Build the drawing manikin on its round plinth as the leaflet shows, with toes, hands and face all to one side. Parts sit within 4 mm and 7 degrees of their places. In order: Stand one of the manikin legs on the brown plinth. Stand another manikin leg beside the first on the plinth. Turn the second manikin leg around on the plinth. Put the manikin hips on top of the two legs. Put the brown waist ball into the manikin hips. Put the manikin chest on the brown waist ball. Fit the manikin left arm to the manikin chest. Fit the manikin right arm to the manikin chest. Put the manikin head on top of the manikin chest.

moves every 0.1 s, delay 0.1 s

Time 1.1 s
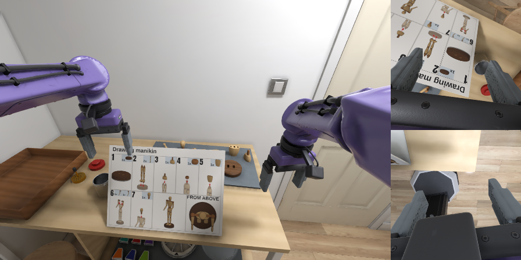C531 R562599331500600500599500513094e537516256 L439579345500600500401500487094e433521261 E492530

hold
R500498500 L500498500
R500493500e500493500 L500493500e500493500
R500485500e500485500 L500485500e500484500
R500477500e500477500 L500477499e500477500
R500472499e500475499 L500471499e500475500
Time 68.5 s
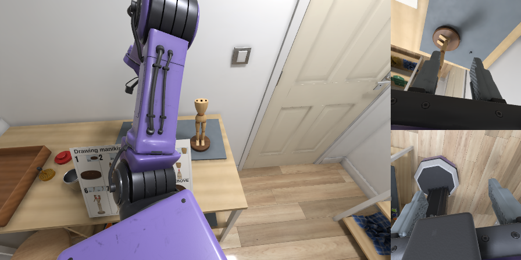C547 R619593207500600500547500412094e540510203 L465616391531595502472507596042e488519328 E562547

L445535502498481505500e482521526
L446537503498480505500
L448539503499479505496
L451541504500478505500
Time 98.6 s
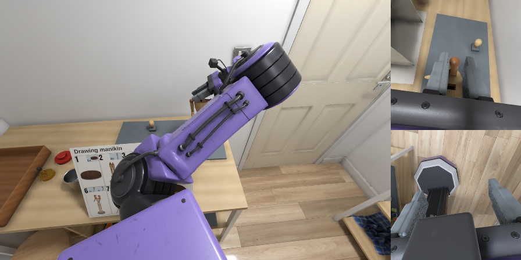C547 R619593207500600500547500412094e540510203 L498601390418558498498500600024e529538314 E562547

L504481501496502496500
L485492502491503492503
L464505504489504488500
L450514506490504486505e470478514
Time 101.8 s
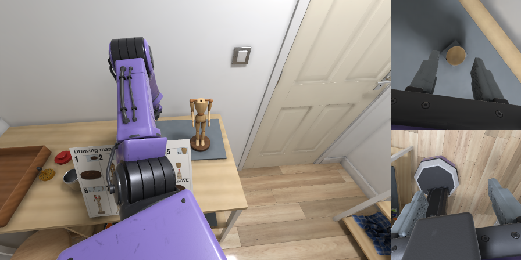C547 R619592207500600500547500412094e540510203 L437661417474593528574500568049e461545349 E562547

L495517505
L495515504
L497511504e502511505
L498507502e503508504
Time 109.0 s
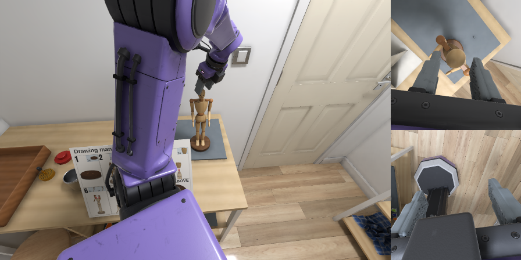C547 R619592207500600500547500412094e540510203 L507590389474592528575501566045e492508302 E562547

L488471524502490512500
L480474540503491511500
L476478548
L475484548500501498500e488508534
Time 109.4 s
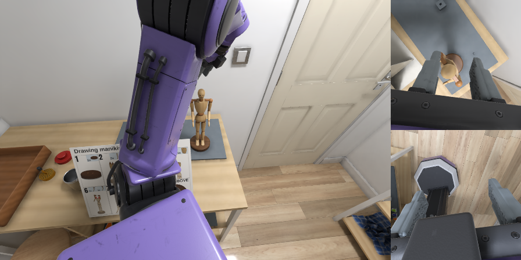C547 R619592207500600500547500412094e540510204 L502579398460587527567508574045e498511305 E562547

L475489543498507490500e471504532
L479493535498510488500
L485496525499509490500
L492498516500506495500
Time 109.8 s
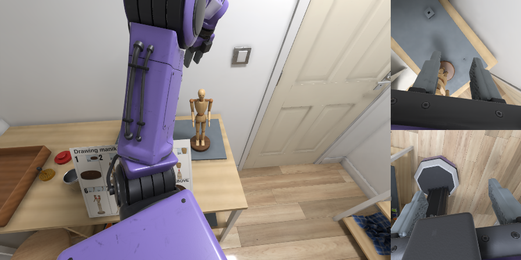C547 R619592207500600500547500412094e541510203 L495576413471592527573502569045e490513317 E562547

L497499507
hold
hold
hold
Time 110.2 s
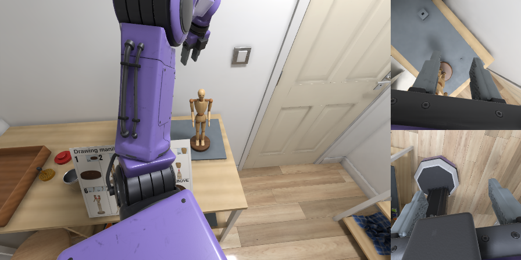C547 R619593207500600500547500412094e540510203 L493575416475593528575501566045e486514320 E562547

hold
hold
hold
hold
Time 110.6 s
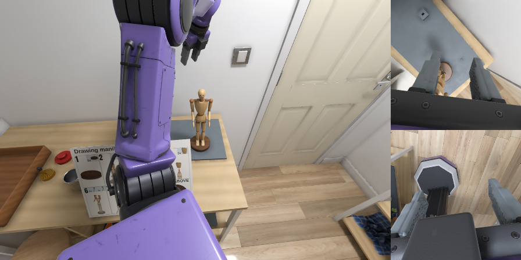C547 R619592207500600500547500412094e540510203 L493575416475592528575500566045e486514320 E562547

hold
hold
L500500500
hold
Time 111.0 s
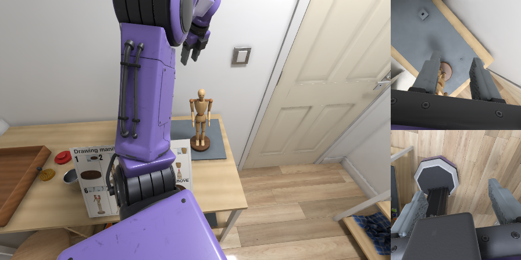C547 R619592207500600500547500412094e540510203 L493575416475592528575500566045e486514320 E562547

hold
hold
hold
hold
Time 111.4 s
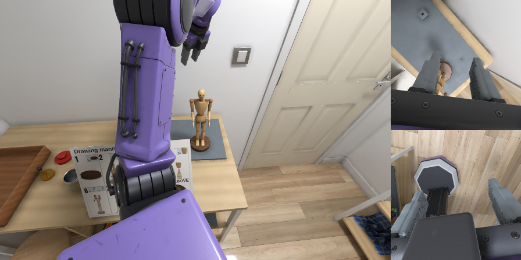C547 R619592207500600500547500412094e540510203 L493575416475592528575500566045e486514320 E562547

done
